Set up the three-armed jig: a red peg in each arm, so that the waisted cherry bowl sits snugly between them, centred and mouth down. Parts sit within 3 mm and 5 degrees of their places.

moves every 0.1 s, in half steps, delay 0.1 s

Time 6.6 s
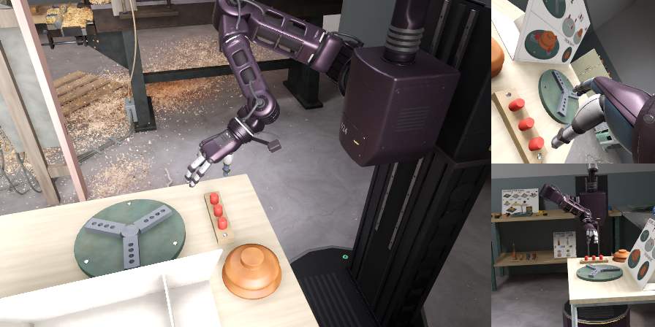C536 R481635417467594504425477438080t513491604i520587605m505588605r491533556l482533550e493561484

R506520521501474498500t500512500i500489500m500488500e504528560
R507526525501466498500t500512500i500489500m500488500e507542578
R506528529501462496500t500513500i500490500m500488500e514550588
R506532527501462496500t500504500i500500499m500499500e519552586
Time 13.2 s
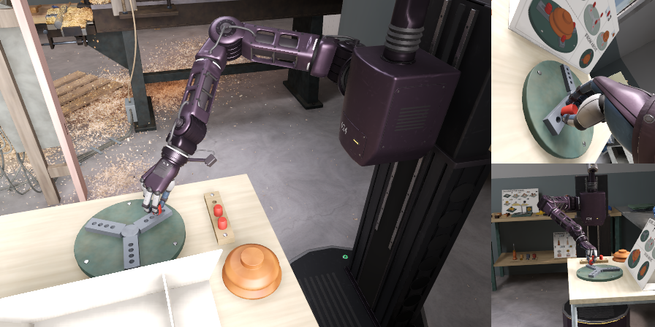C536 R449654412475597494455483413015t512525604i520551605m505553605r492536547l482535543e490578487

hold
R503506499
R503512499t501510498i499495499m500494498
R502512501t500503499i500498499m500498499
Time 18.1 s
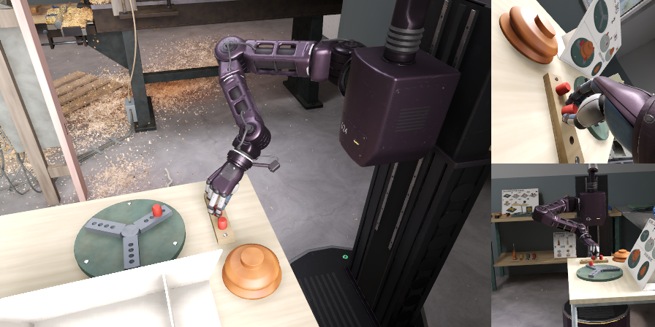C536 R486658416472596494452480415015t513525605i520551605m506554605r492533551l483533546e493594499

Re528574530
Rr499501498l500501499e530572526
Re532572518
Re534572517
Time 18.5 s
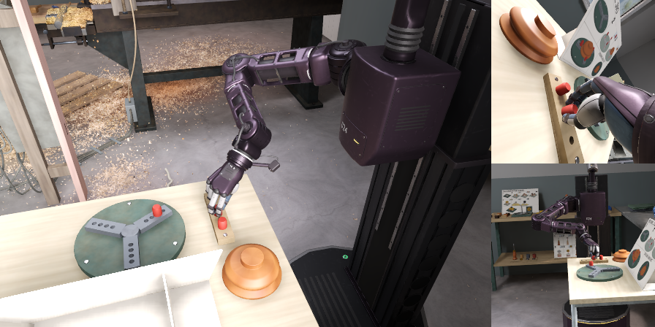C536 R486658416472596494452480415015t513525605i520551605m506554605r492534549l482533544e498607504

Re538574512
R503496499r500501499l500501499e536566507
R503478499e518534502
R499454497
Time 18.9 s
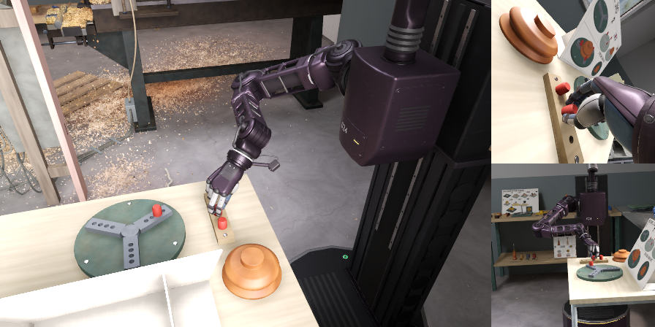C536 R486658416472596494452480415015t513525605i520551605m506554605r492535548l482535543e505621506

R487432496
R469424492500500500500
R440442485
R410468480
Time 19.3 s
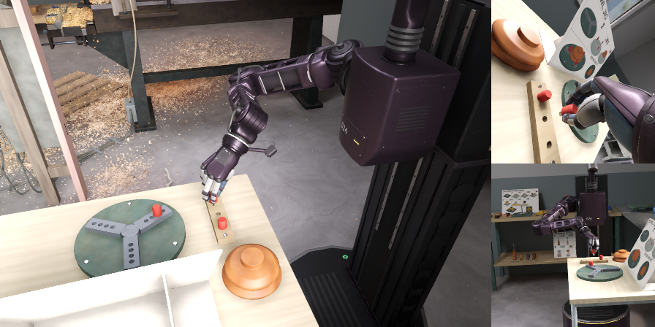C536 R482646415472596493452480415015t513525605i520551605m506554605r492535547l482535543e502617505

R391488479
R388496477t502517495i499493498m499491497r500501499
R386498477t503519493i498492497m499490496
R386500477t503521492i498491497m499489496e477478459
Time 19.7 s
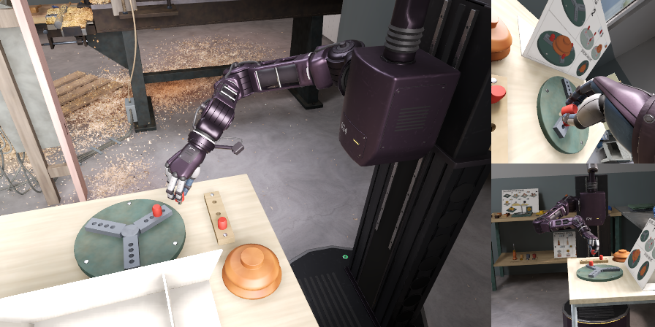C536 R461643411472596494452480415015t513525605i520551605m505554605r492535547l482535543e498612501

R385500479
R387500479
R388498477t501520493
R390500478
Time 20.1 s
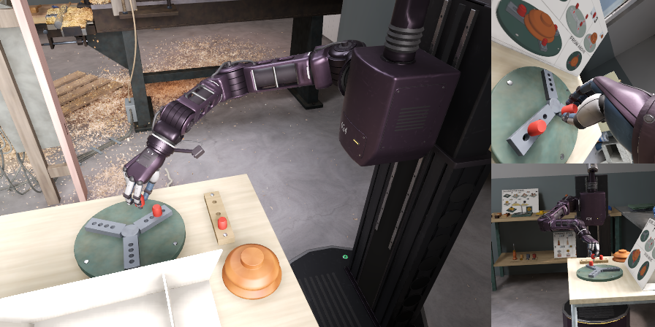C536 R439643407473596493452480415014t514526604i520552605m505554606r492536547l482535543e493608491

R397510480
R409520482
R441534488
R471538493
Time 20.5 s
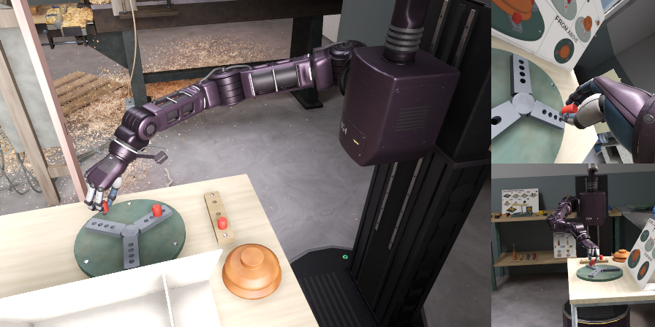C536 R420646404473596493452480415014t514526605i520551605m505554605r492536547l482535543e490606475

R492530500
Rt500517494i499492497m500491496
Rt500514496i499494498m500492497
hold
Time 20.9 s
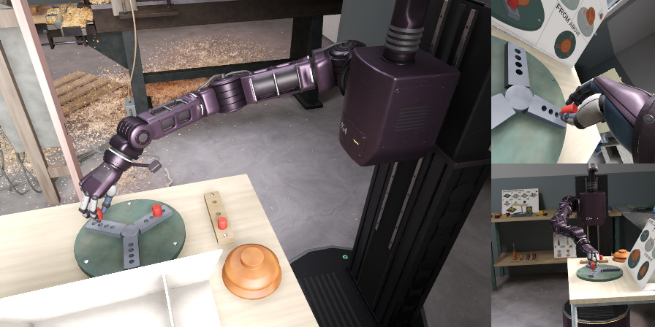C536 R418650404472596493452480415014t513526605i520551605m505554605r492536547l482535543e490608470

hold
R503502497503500499500t500515495
R503504497505500497500
R504506495505500497500
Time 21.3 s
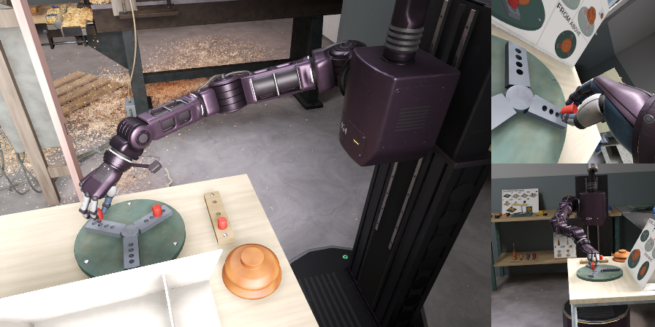C536 R418651404472596494452481415015t513525605i520551605m505554605r492536547l482535543e490608470

R501510496505500497500
R501514496
R503514499502500501500
R503508499
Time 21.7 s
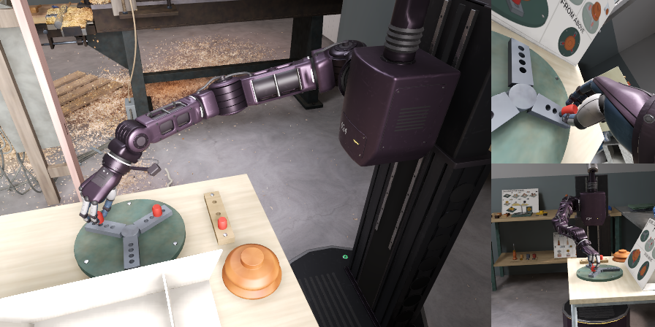C536 R418653403474596497451484414015t513525605i520551605m505554605r492536547l482535543e490608467

hold
hold
hold
R503506499
R503512499t500511497i499496499m500494498
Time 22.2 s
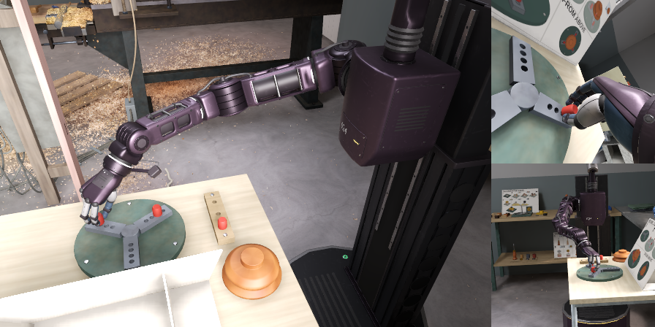C536 R418654403473596497451484414015t513525605i520551605m505554605r492536547l482535543e491609467

R503512499t500504499i500499499m500498499
R503506499t500499500i500501500m500501500
Rt500497500i500503500m500503500
Rt500495500i500505500m500505500
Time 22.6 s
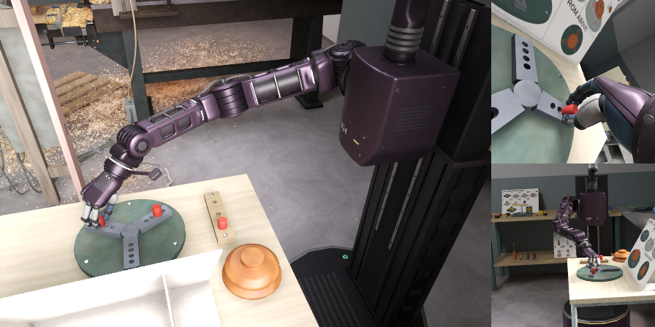C536 R418656403473596497451484414017t512524605i520552605m505556606r492536547l482535543e491610466

Rt500490499i500511500m500510499r500500503l500500502
Rt500493500i500509500m500506500r500499503l500499503
Rt500496500m500503500r500498506l501498505
Ri500501500r500499503
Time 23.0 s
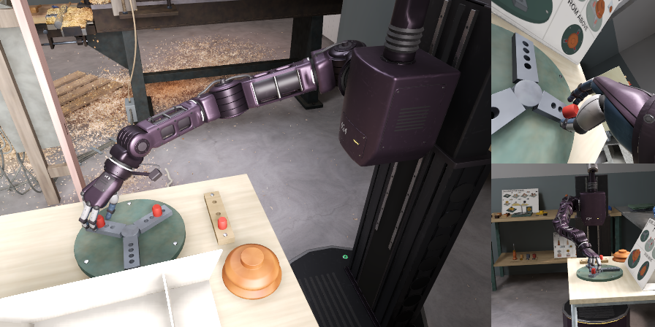C536 R418656403474596497451484414035t512516604i520562605m505564605r492535549l482534545e491610466

Rl500500503
R503488499r500500502l500500501
R503468499l500500502
R517448499
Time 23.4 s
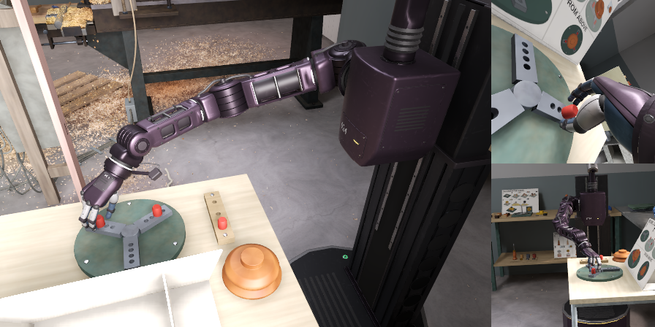C536 R418655403473596497451484414034t512516605i520562605m505563605r492534553l482533548e491609466

R542440501499500502500r500500502e492474558
R572450504497500503500e497482583
R595474505494498505500
R610492503494498505500
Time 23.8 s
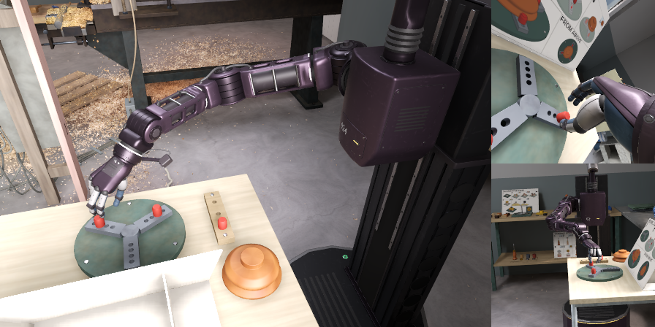C536 R427645403472596496452482414034t512516605i520562605m505563605r492534555l482533550e490605476

R616500503496498505500
R617500501497500503500
R616500503497500501500
R615502502
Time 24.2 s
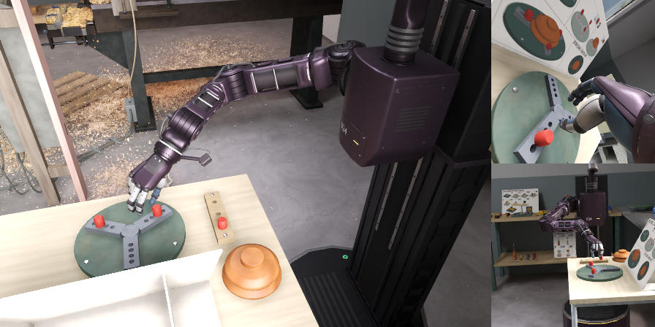C536 R448644404468595493453478415034t512516605i520562605m505563605r492534555l482533550e493609490

R615500502
R613500502501498498500
R615500500501498496500e510516509
R611506501502498494500e508516502
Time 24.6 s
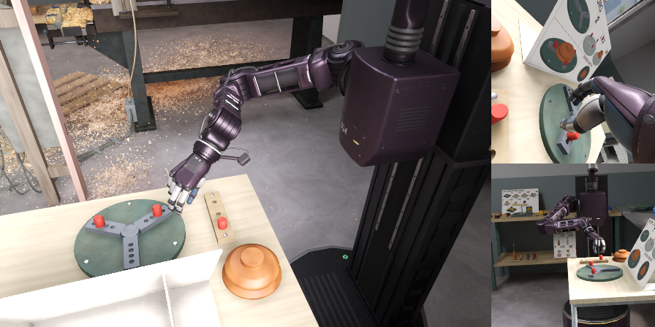C536 R469644405468594492453477415034t512516605i520562605m505563605r492534555l482533550e496615495

R604512501502500494500
R584522501
R551532499501500496500
R521530498
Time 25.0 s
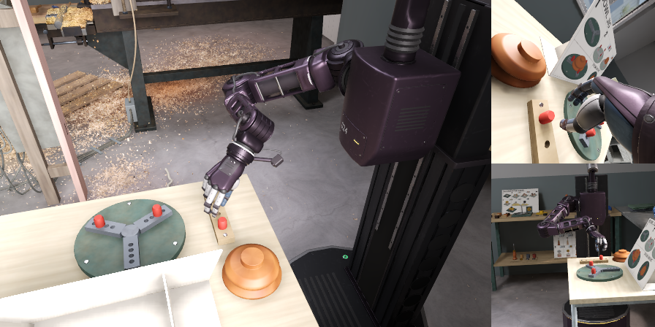C536 R487647405471595492453479414034t512516605i520562605m505563605r492534555l482533550e498619495

R507518498
hold
hold
hold
R500516500
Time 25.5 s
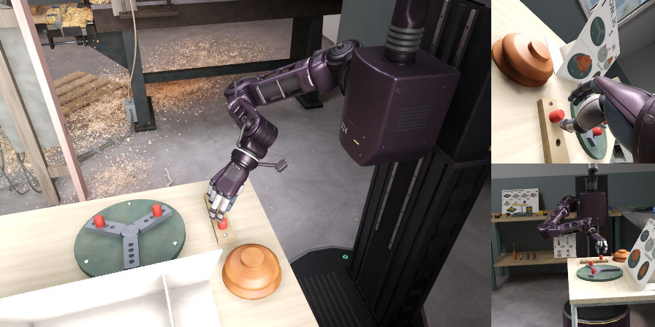C536 R489651405472596493453479414034t512516605i520562605m505563605r492534555l482533550e500622494

R500534500t500506500i500495500m500495500
R500542500
R503538499t500506500m500495500
R503524499t500505500i500495500m500495500
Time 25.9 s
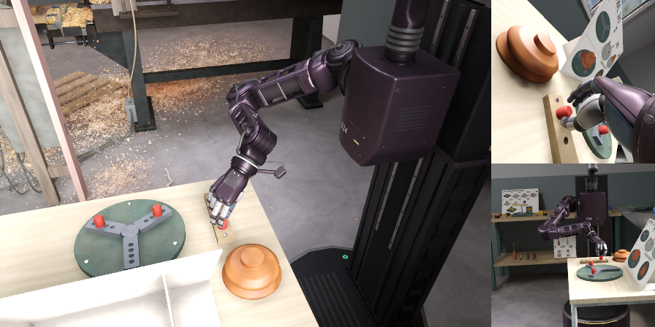C536 R489656405472596493453479414026t512520605i520558605m505559605r492534555l482533550e501624495

Rt500505500m500495500
Rt500505500i500495500m500495500
Rt500503500i500495500m500499500
Rt500500499i500495500
Rt501508498i499497499m500495498
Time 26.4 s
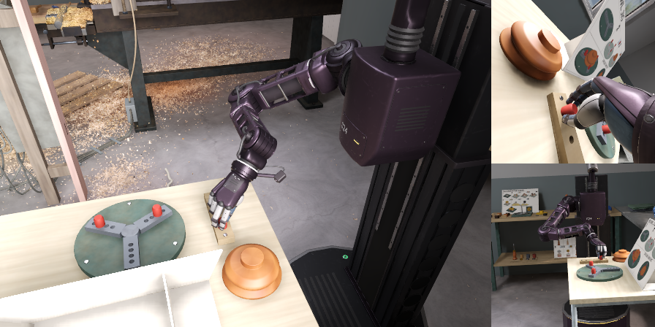C536 R489658405472596493453479414018t512524605i520554606m505555606r492534555l482533550e502626495

Rt502516495i499495498m500492497r500500498l500500498
Rt502517495
Ri499495498r500500498l501500498
Rt501514496i499494498m500492497r500500498l501500498
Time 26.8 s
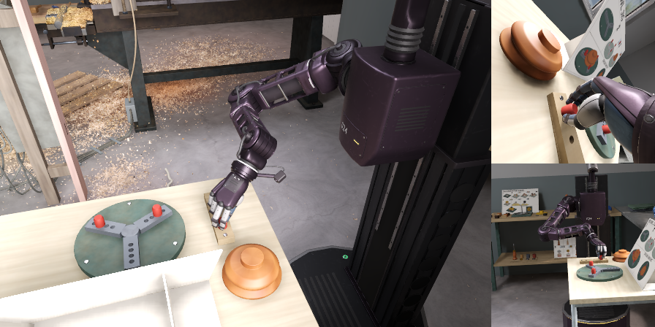C536 R489659405472596493453479414015t512525604i520553605m505554605r492534554l482533549e502626495

Rr500500498
R501488498r500500498l500500498
R501468498
R495444494r500500498l500500498e477466493
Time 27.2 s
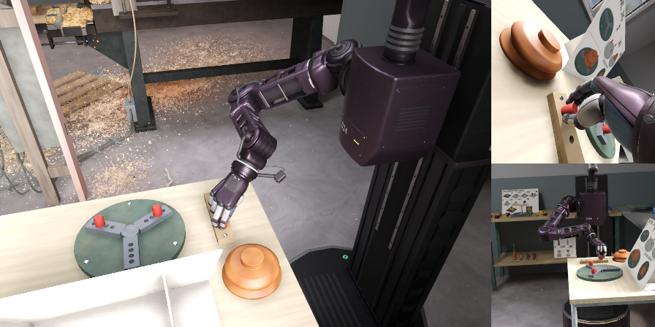C536 R489658405472596493453480414015t512525604i520553605m506554605r492534552l483533547e502626495

R486428491e471452487
R467432479502498501500
R439452466502496501500r500501498l500501498
R418476455500494500500
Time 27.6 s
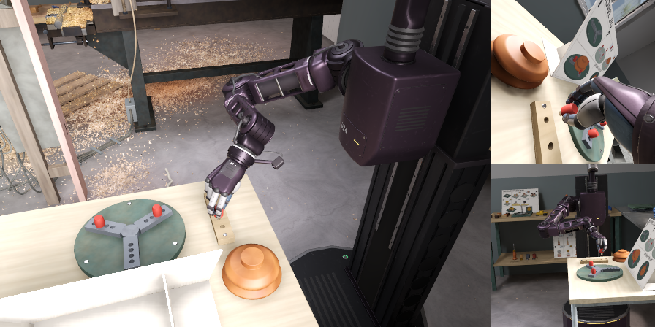C536 R486646403472596493453480414015t512525604i520553605m506554605r492534550l482533545e497618493

R405490449500494500500t502515495m499492497
R403498449500494500500t502517495i498493498m499491497r499501499l500501499
R403498449499494502500t502519493i498492497m499490496
R403498449497494501500t502520493i498491497
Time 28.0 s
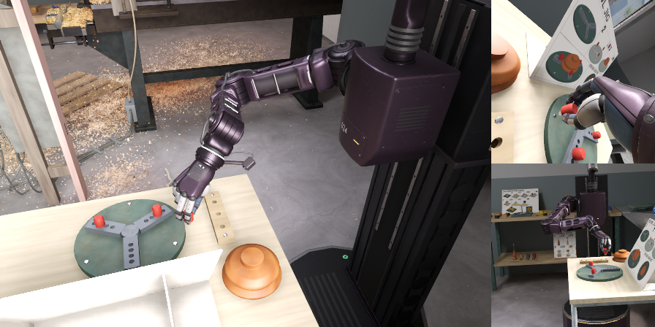C536 R469643395473596492456481412015t513525604i520553605m505554605r492535548l482534543e493613485

R404500447497494501500i499491497r500501499
R409506450t501519493e489478434
R418518455499496502500
R439528468
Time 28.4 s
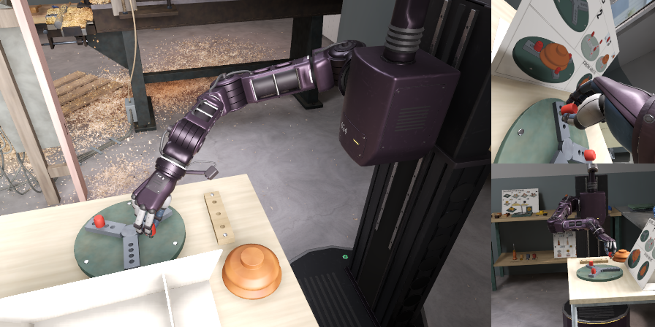C536 R450644385473596491460480411015t513526604i520553605m505554605r491536547l482535543e491609474

R466536481499498502500
R488532492
R499518497t501516495i499493498m500491497
Rt500513496i499494498m500493497
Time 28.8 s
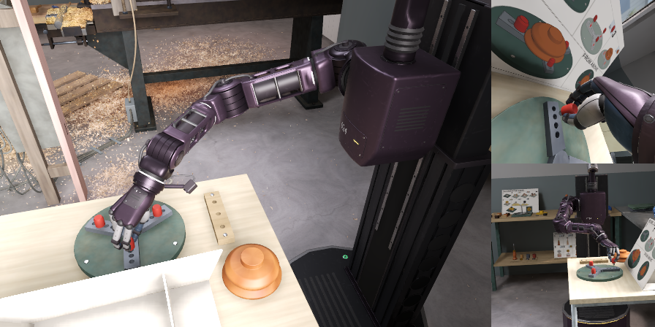C536 R441649381473596490461480410015t513526604i520553605m505554605r492536547l482535543e491610466

hold
hold
R501502498502500501500
R501502498504500499500
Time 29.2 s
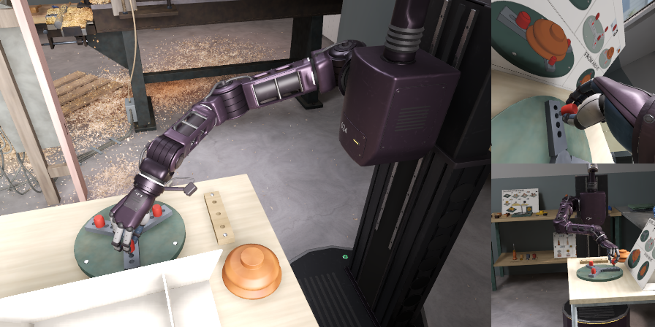C536 R441650381473596490461480410015t513526604i520553605m505554605r492536547l482535543e491610466

R503502499507500498500
R502502501507500498500
R502506501507500498500
R503510499505500497500
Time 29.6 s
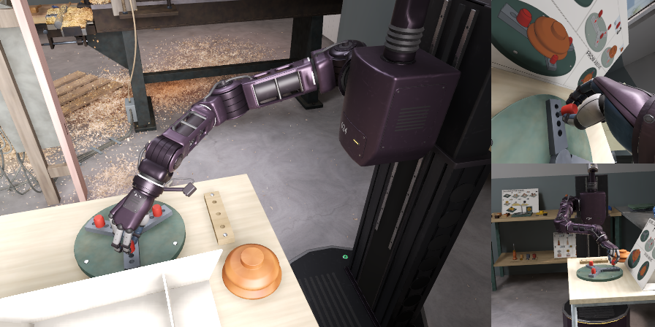C536 R441651381474596493461483409015t512526604i520553605m505554605r492536547l482535543e491610465

R503512499
R503514499
hold
hold
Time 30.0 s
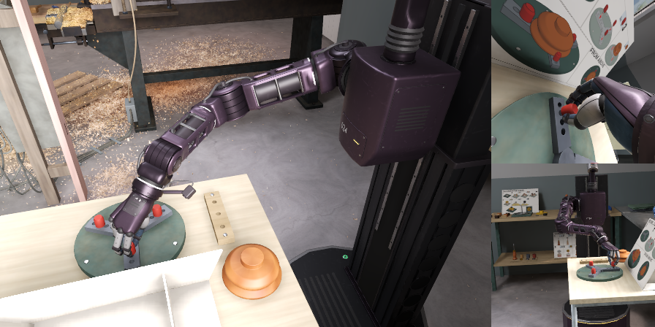C536 R441653381475597495461485409015t512526604i520553605m505554605r492536547l482535543e491610463

hold
R502506501
R502512501t500510497i499496499m500494498
R500512500t500504499i500499499m500498499
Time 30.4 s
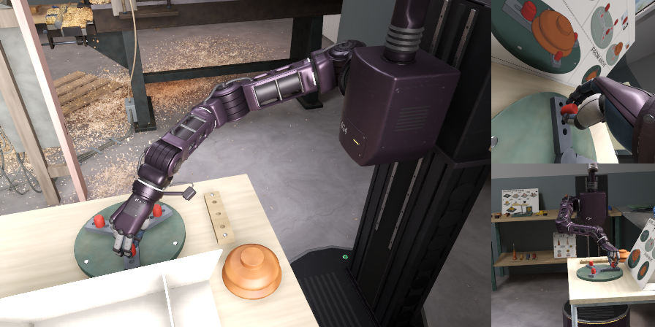C536 R441654381475597495461485409015t512526604i520553605m505554605r492536547l482535543e491610463

R501506498t500499500i500501500m500501500
R503502499t500497500i500503500m500503500
Rt500495500i500505500m500505500
Rt500491500i500509501m500509500r500499504l500499503
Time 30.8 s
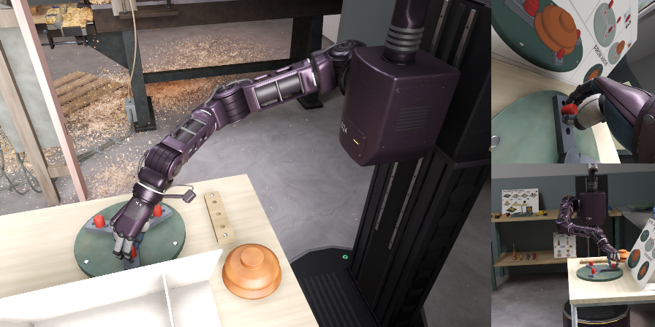C536 R441656381475597495461485409019t512524605i520554605m505556605r492536547l482535543e492611463

Rt500493500i500507500m500506500r500499503
Rt501494500m500503500r500498506l500498505
Rt501498500r500500503l500499502
Rr500500503
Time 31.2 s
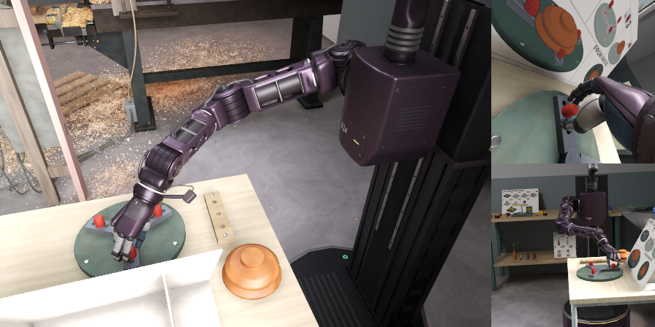C536 R441656381475597495461486409034t512516605i520562605m505563605r492535550l482534546e492611463

R503486499t500490500i500511500m500511500r500500502l501500501
R503462499t500489500i500512500m500512500l500500502
R513438498501496503500r500500502
R534424498501490503500r500500501l500500501
